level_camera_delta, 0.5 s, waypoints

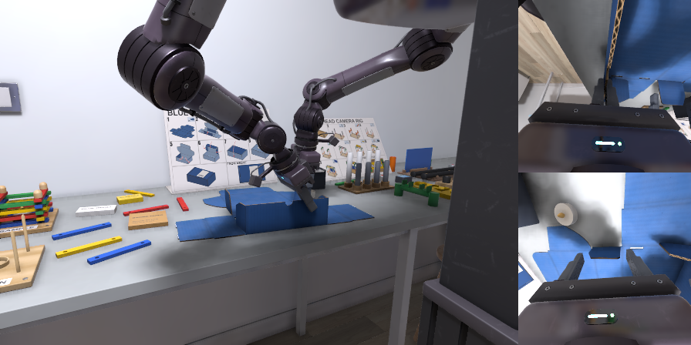R 130 238 937, -5 98 17, 31 18 -94, 79. L 132 243 760, 51 84 17, -31 0 95, 3. Base. Camera 302, 0 21 98, 100 -1 0

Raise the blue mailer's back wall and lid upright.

R504533486498500499513 L500507499500500500497 B500500500
